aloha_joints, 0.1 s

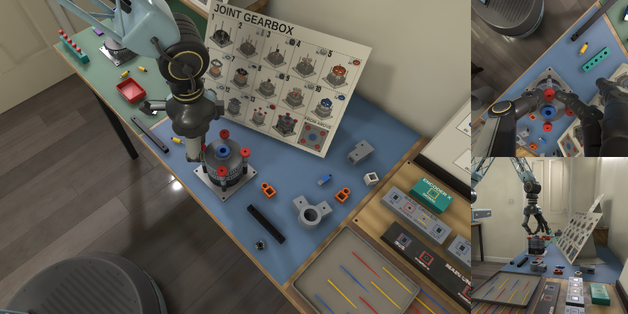R joints 9 33 -15 116 15 33 -67, 605 -212 134, 0 0 -100, 84 54 0, 17, tips 0 -22 175, 30 94 176, 0 19 177, -30 94 176. Torso joints 537. Camera 333 -524 746, 41 31 -86, 58 -81 -2
[0.152, 0.571, -0.269, 2.017, 0.258, 0.585, -1.168, 0.11, 0.000, -0.022, 0.175, 0.030, 0.094, 0.176, 0.000, 0.019, 0.177, -0.030, 0.094, 0.176, 0.537]

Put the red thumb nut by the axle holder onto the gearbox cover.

[0.153, 0.576, -0.267, 2.017, 0.259, 0.580, -1.168, 0.02, 0.000, -0.014, 0.173, 0.030, 0.095, 0.176, 0.000, 0.006, 0.173, -0.030, 0.094, 0.176, 0.537]
